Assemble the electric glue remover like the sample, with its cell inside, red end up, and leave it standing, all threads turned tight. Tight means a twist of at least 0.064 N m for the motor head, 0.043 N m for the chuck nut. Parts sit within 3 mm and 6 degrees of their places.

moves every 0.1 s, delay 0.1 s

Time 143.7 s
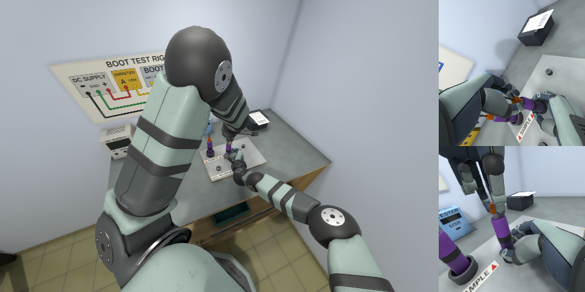C548 R510645369439549563572501569016t513525604i521552605m505554605r492537547e560593271 L510625369499600499508499400012t513474604i520449605m505449605r492466554e491523304 E539547

L498499500500557500500t500489496m500505498r500500498
L500499500500558499500t499490497m500506498r500500498
L501499500500558499500r500500498
L500499500501558499500r500500498
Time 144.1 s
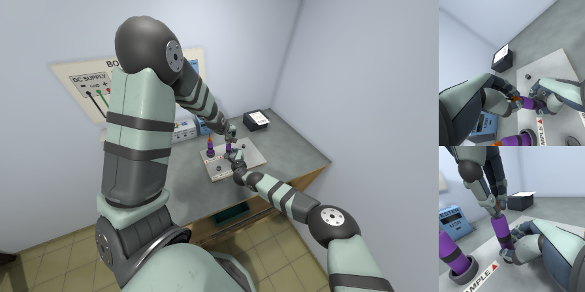C548 R511645369439549563572500569016t513525604i521552605m505554605r492537547e561593271 L511626368498600498436497423008t515471604i520452604m505449604r492466551e472522313 E539547

L500499500501559499500t499493498m500504499
L500499500500559499500t500497499i500501499m500501499r500500501
L499499500500551499500t500500499i500499500m500499500
L499499500501512499500t500501500
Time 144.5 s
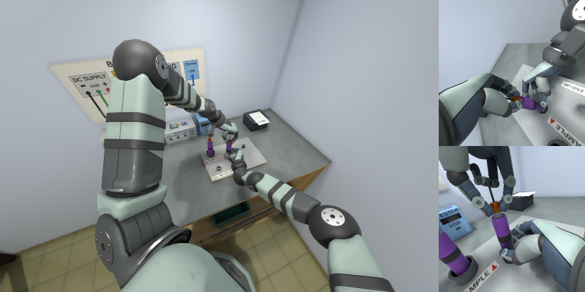C548 R511645369439549563572501569016t513525604i521552605m505554605r492537547e562593271 L511626368498600499400498496009t515472604i520452604m505449605r492466550e464531323 E539547

L500499499501470500500i500499500m500499500
L500498497500448500500t499501500i500499500m500499500
L500498498500444500500i500499500
L500499500501443500500
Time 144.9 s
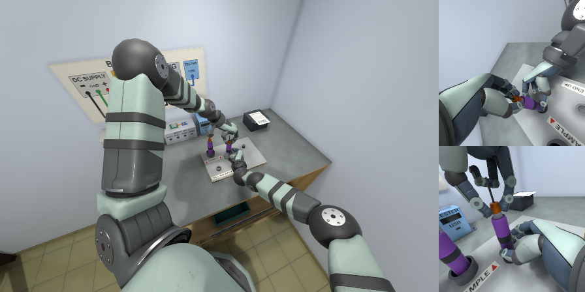C548 R511645368439549563572500569016t513525604i521552605m505554605r492537547e562593270 L511626368498600499403498474012t515474604i520450604m505448605r492466551e464528320 E539547

Rt503528488 L500499501501444500500
L500499500500443500500
L501499500500443500500
L501499500501446500500
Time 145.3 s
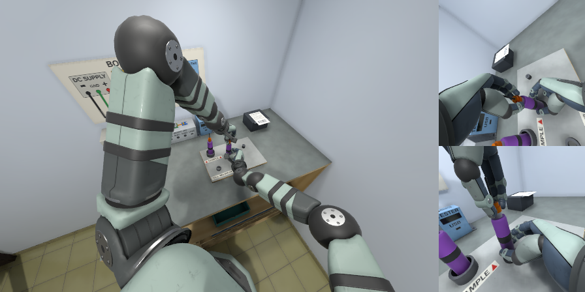C548 R511645369439549563572500569016t513525604i521552605m505554605r492537547e562593271 L510626368498600498454498411014t514475604i520449605m505448605r492466551e477521310 E539547

L500499499501451500500
R499502499 L500499499501470500500
L500499500500488500500t501498500
Lt500499500
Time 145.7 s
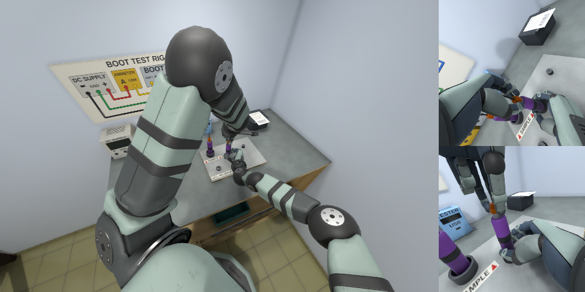C548 R510646369439549563572501569016t514525604i521552605m505554605r492537547e561593271 L510625369499600499517499401014t514475604i520449605m505448605r492466551e493523303 E539547

L500500499500500500500
R500501498 L500500499
hold
hold
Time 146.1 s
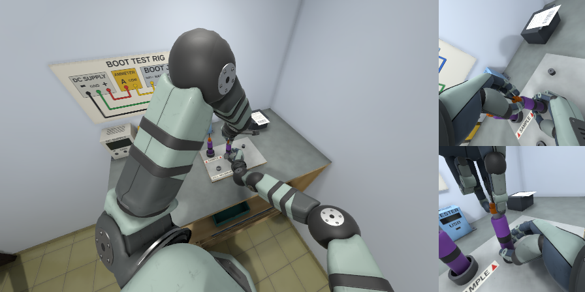C548 R511646369439549563572500569016t514525604i521552605m505554605r492537547e561593271 L510625369499600499519499402013t514474604i520449605m505448605r492466551e494523303 E539547

L500499499501497500500t498501501i500499501m501500501r500500504
L500499498501499499500t498501500i500498500m501499500
L500500498500519500500t499496499i499500500m500501500r500500503
L499500499500542500500t500490497i499504499m500505498r500499499
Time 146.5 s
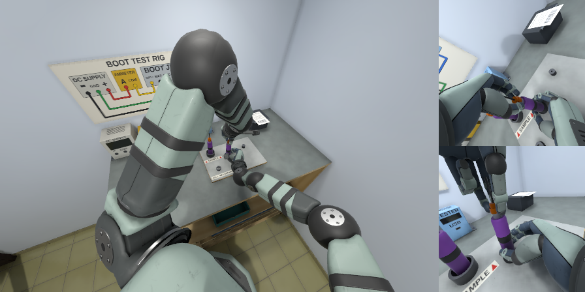C548 R510645369439549563572500569016t514525604i521552605m505554605r492537547e561593271 L510625368499600499517499402015t513475604i520448605m506447605r492466554e492523304 E539547

L498500499500553500500t501487496i499506499m499506498r500500497
L498499499500554499500
L499499499500556499500r500500498
L500499500500557500500t499492498r500500498
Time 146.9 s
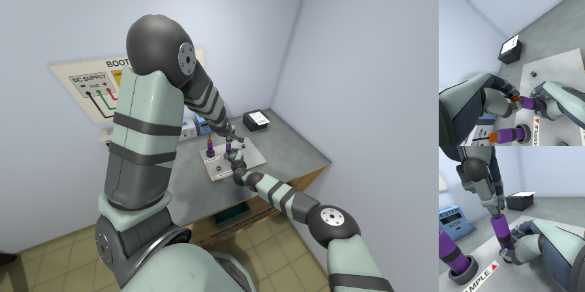C548 R511645369439549563572500569016t514525604i521552605m505554605r492537547e561593271 L510626368499600499454498411009t514471603i519450605m505449605r492466552e477521310 E539547

L501498500501557500500t499497499i500501499m500502499r500499500
L500498499501552499500t500501500i500499500m501500500r500500501
L500499499500516499500m500499500
L500499499500473500500t500501500i500499500m500499500
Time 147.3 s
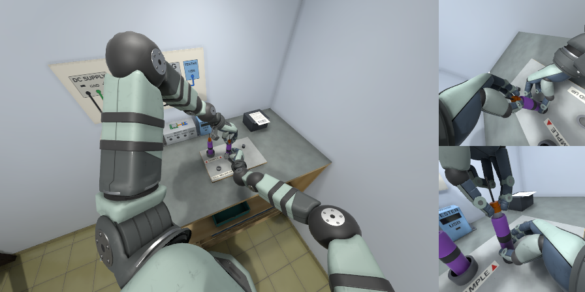C548 R511645369439549563572500569016t514525604i521552605m505554605r492537547e562593270 L511626368499600499404499471010t515472604i520450605m505449605r492466551e463528320 E539547

R500500497 L501498498500449500500t499500500
L500498498500444500500
L500499499500445500500
L500500500500445500500
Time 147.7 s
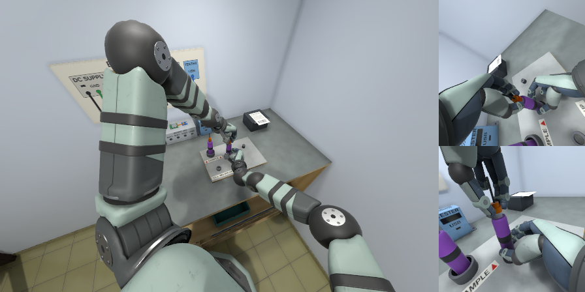C548 R511645368439549563572500569016t514525604i521552605m505554605r492537547e562593271 L511626368499600499435499424013t514474604i520449605m505448605r492466552e471522313 E539547

R500501499 L501500500500447500500
L501499500501450500500t500498499
L500499499501466500500
L500499499500485500500t501498499
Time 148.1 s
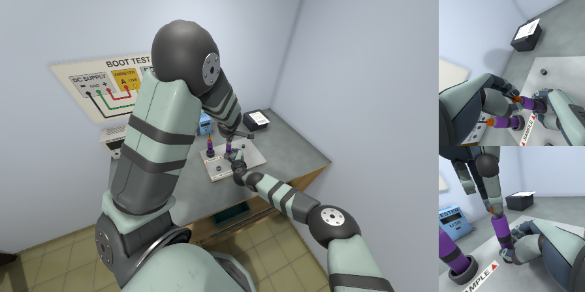C548 R510645369439549563572500569016t514525604i521552605m505554605r492537547e561593271 L510626369500600499505499400013t514474604i520449605m505448605r492466552e490522304 E539547

L499499499500496500500
hold
hold
hold
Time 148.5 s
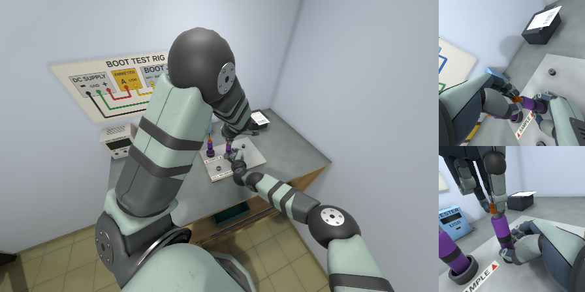C548 R511646369439549563572500569016t514525604i521552605m505554605r492537547e561593271 L510625368500600500519500402013t514474603i520449605m505448605r492466552e494523303 E539547

L500500500500498501500t499503501i500501501m501502501r500500503
L499500500499495501500i500503501m501504501
Li500504500
L500499499500498500500t499495499i500502499m500502499
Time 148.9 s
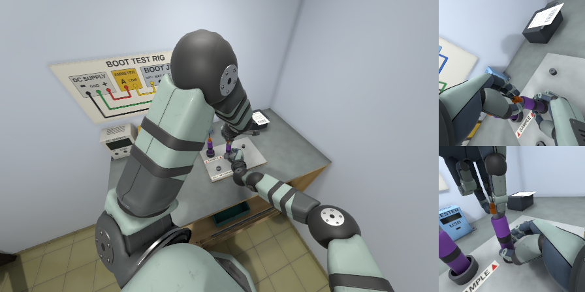C548 R511646369439549563572500569016t514524604i521552605m505554605r492537547e561593271 L510626369499600499523500403014t514476604i520449606m505449606r492466554e494524303 E539547

Lt500487497i499505498m499504497r500500498
Lt501482494i499507497m499506496
Lt502484495m499507496
Lt502485495i498508497m500507497r500500498
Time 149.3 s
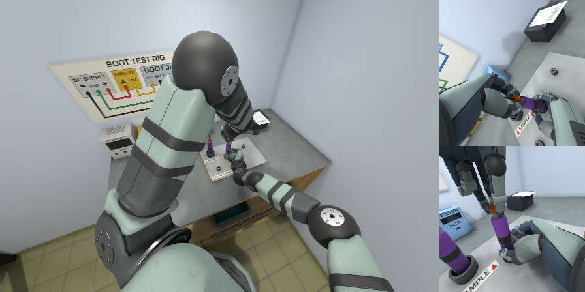C548 R510645369439549563572500569016t514524604i521552605m505554605r492537547e561593271 L510626368499600499524499403009t513473604i520451605m505451605r492466554e495524303 E539547

L500498499500503500500t502485495i498508497r500500498
L500498499500517500500t502484495i498509497m500508497r500500498
L499499499500533500500r500500498
L499499499500541500500t501483494r500500498
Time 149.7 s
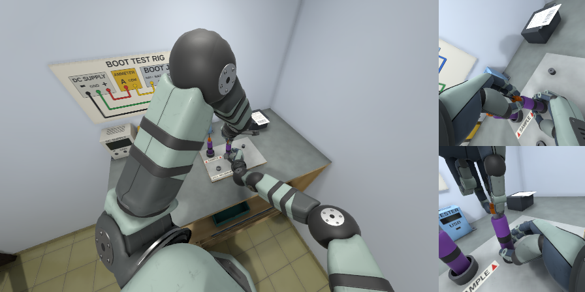C548 R510645369439549563572500569016t514524604i521552605m505554605r492537547e561593271 L510626368499600499514499401008t514472604i520452605m505452604r492466551e492523304 E539547

L499499499500542500500r500500498
L500499499500538500500i498510496r500499498
L500499499500533500500
L501499499500532500500
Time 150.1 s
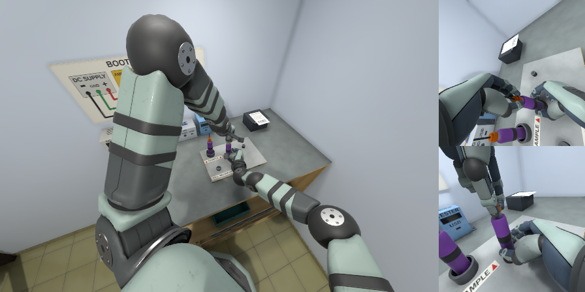C548 R511646369439549563572500569016t514524604i521552605m505554605r492537547e561593271 L510626368498600499458498409008t514472604i520452605m505452605r492466549e478521309 E539547

L500499499500529500500t500483493r500499499
L500499499500518500500
L500499499500507500500
hold
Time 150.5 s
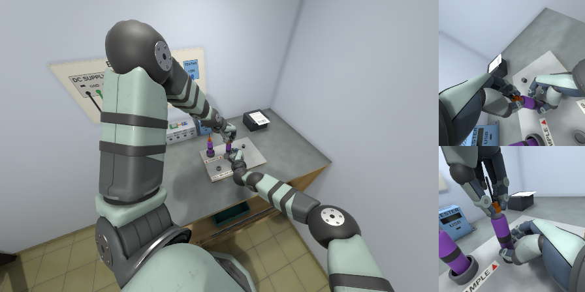C548 R511646369439549563572500569016t514524604i521552605m505554605r492537547e561593270 L510626368498600500427499432007t514472604i520452605m505452605r492464548e469523314 E539547

hold
hold
L500499499500518500500
L500499499500533500500
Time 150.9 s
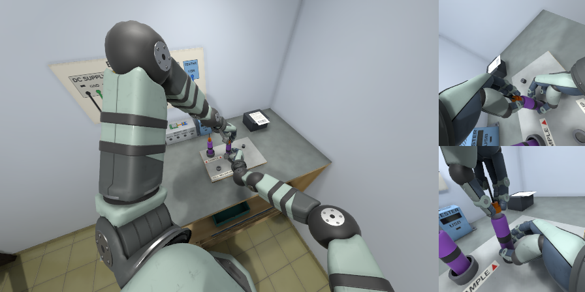C548 R511645369439549563572500569016t514524604i521552605m505554605r492537547e561593270 L510626368498600499426498433007t514472604i520452605m505452605r492464548e468523314 E539547

L499499500500526499500t499483494r500500499
hold
hold
hold
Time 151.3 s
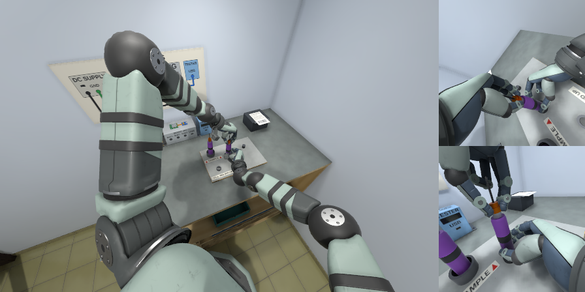C548 R511646368439549563572500569016t514524604i521552605m505554605r492537547e562593270 L510626368499600499408499460007t514472604i520452605m505452605r492464547e464526318 E539547

hold
hold
L500499499500513500500
Rt501529487 L500499499500525500500
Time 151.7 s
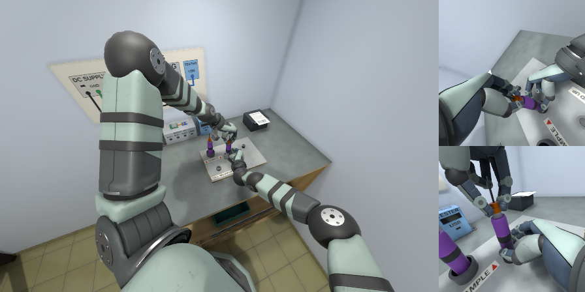C548 R511646369439549563572500569016t514524604i521552605m505554605r492537547e561593270 L510626368499600499408499460007t514472604i520452605m505452605r492464547e464526319 E539547

L499499499500520500500t497483494m500506497
hold
hold
hold
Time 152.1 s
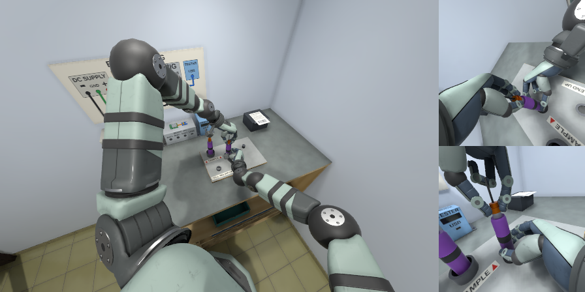C548 R511646368439549563572500569016t514524604i521552605m505554605r492537547e561593270 L510626368499600499401499483007t515472604i520452605m505452605r492464547e463530321 E539547

hold
L500499499500509500500
L500499499501516500500
L500499499501512500500
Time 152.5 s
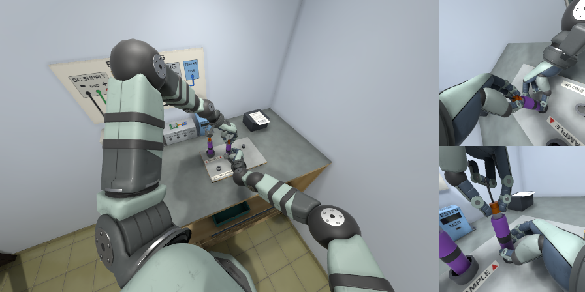C548 R511645369439549563572500569016t514524604i521552605m505554605r492537547e561593271 L510626368499600499401499488007t514472604i520452605m505452605r492464547e463530322 E539547

L500499499500505500500
hold
hold
L500499499500508500500
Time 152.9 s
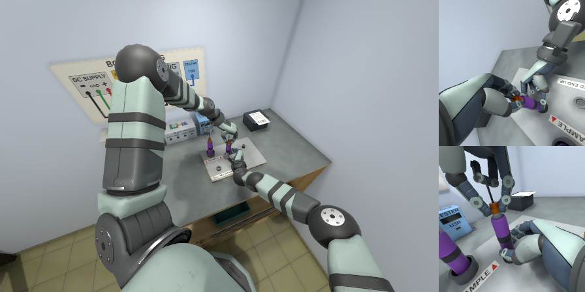C548 R511646368439549563572500569016t514524604i521552605m505554605r492537547e561593270 L510626368499600500400499499007t514472604i521451605m505452605r492464547e463532324 E539547

L500499499500516500500t496483493i497511495
L500499499500513500500
hold
hold
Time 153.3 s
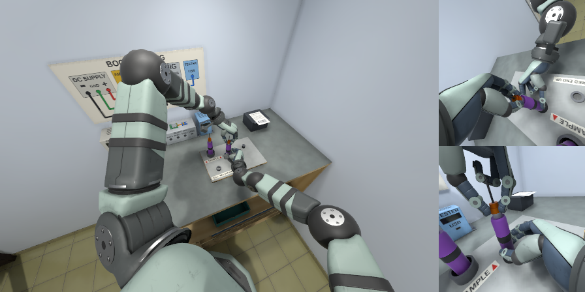C548 R511646368439549563572500569016t514524604i521552605m505554605r492537547e561593270 L510626368499600500401499514008t515472604i520451605m505452605r492464547e463534325 E539547

hold
hold
L501499498500501500500t497492497i499506498m500503499
Lt500499500i500500501m500501500
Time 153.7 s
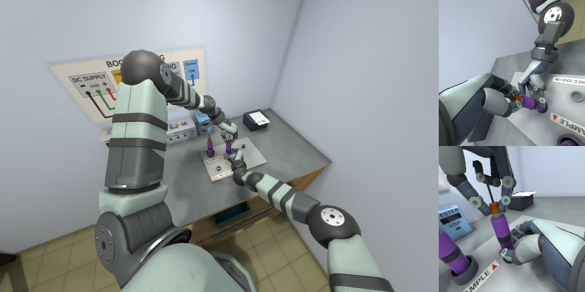C548 R511646368439549563572500569016t514524604i521552605m505554605r492537547e561593270 L510626368499600500401499514008t515471604i520450605m505452605r492464547e463535326 E539547

Lt500501500i500499500m500499500
L500499499
Lt499500500i500499499m500498500
Lt499501500m500498500
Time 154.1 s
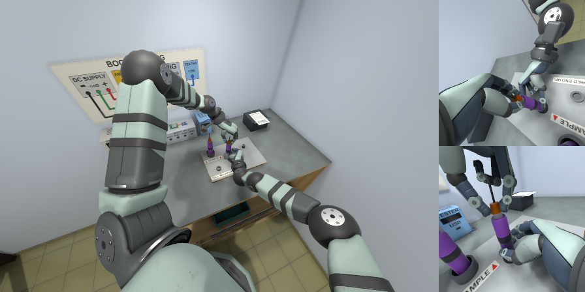C548 R511645368439549563572500569016t514524604i521552605m505554605r492537547e561593270 L510626368499600500401499515011t515474604i520449606m505451605r492464547e463535326 E539547

Lt499504500i500495500m500494500
Lt498505500m500492500r500501504
Lt498504500m501494500r500501505
Lt498501500r500500506
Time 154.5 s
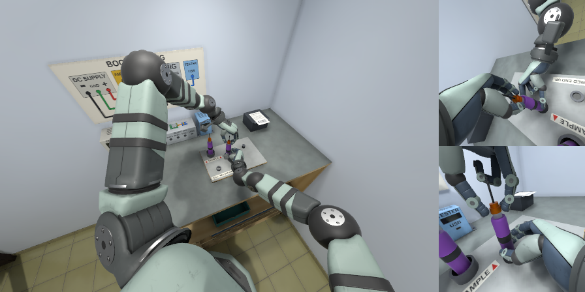C548 R511646368439549563572500569016t514524604i521552605m505554605r492537547e561593270 L510626368499600500401499515019t514477604i520445605m505446605r492464547e463535326 E539547

Rt500522492i497487495m500491497 Lt499501500i500499500r500501505
Rt500508498i499495499m500497499 Lt499504500i500495500m500496500r500501504
R501501499499500501500t500499500i500501500m499500500 Lm500495500
R500501499500500500500m500501500 L500495499t500504500
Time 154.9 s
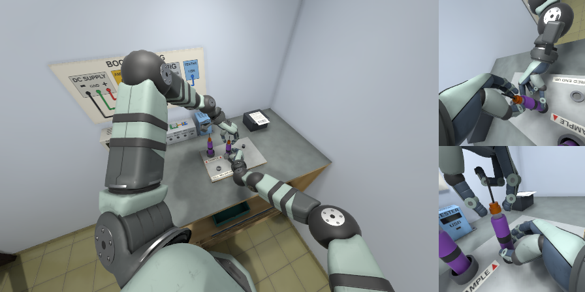C548 R511646368439549563572501569018t514523604i521553605m506554605r492537547e562593270 L510626368499600500401499515026t513480604i520441605m505441605r492466555e463535326 E539547

Ri500501500m500501500 L500489499
Rt500500499i500501500m500501500 L500479498
R500499498t500498500i500503500m500503500 L499471496501499500500t500501500i500499500
Rt499494500i500507500m500507500r500499502 L497469491505499499500t500504500i500496500m500496500
